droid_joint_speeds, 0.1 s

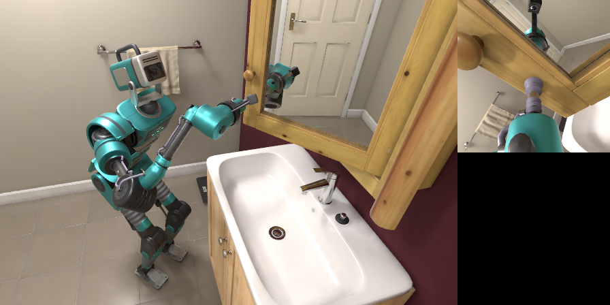R joints 118 33 -44 101 116 -45 23, 502 9 1252, 12 99 0, 81 -10 -57, 40. Torso joints 352. Camera 818 -727 1645, -37 71 -60, 88 48 3

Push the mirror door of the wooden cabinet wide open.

[0.05, 0.46, -0.18, 0.52, -0.41, 0.39, 0.59, 0.00, 0.000]
